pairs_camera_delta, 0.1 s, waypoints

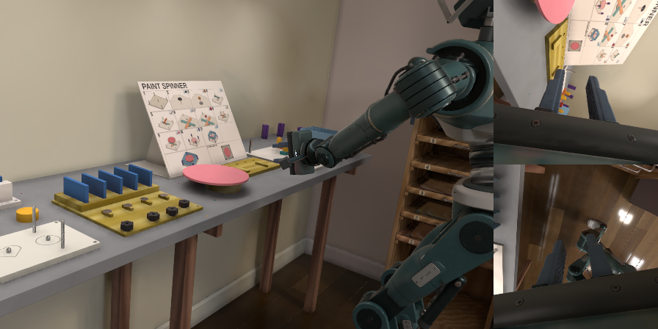R 614 -167 1711, -11 96 25, 99 12 -5, 29. L 87 -31 1225, -54 -1 84, -8 -99 -6, 30. Base. Camera 389, 10 -96 -25

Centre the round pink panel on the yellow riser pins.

R: position x=-1 y=+1 z=+0 | L: position x=-44 y=+42 z=-20 rotation rx=+6.6 ry=-11.9 rz=+0.3 | base forward=+0 left=+0 turn_left=+0.0
